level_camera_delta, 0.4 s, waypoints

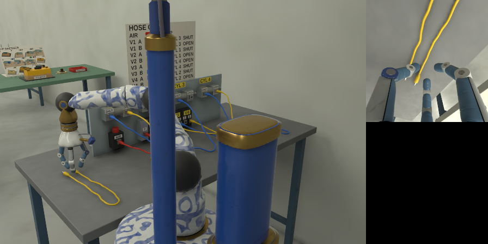R -419 579 1144, 0 100 -2, -73 -1 -68, 35, tips 0 -26 147, 22 13 146, -22 12 146. Base. Camera 647, 0 33 94, 100 0 0

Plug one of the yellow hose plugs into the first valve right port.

R480518561501485501501t500500500i501500500m499500500 B500500500
